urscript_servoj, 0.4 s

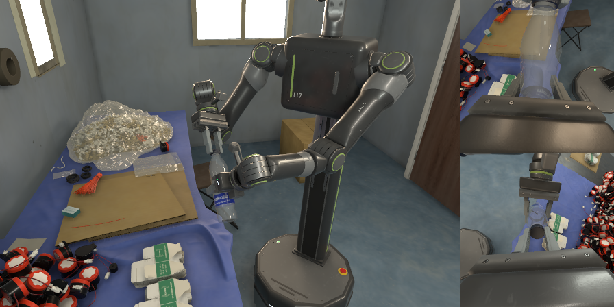R joints 25 22 123 53 -99 137, 524 -169 351, 46 54 -71, 89 -30 35, 29. L joints 49 -12 56 45 -97 85, 575 -113 252, -21 -71 -67, -87 45 -21, 56. Torso joints 824. Camera 1209 372 786, -73 -51 -46, -57 82 0
servoj([0.4286, 0.3841, 2.1458, 0.9171, -1.7330, 2.3905]) # right
rq_move(187) # right
servoj([0.8547, -0.2112, 0.9840, 0.7788, -1.6935, 1.4844]) # left
rq_move(126) # left
set_torso([0.824])

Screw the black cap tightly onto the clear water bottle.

servoj([0.4281, 0.3856, 2.1468, 0.9162, -1.7313, 2.4027]) # right
rq_move(255) # right
servoj([0.8466, -0.2144, 0.9995, 0.7696, -1.6871, 1.4864]) # left
rq_move(47) # left
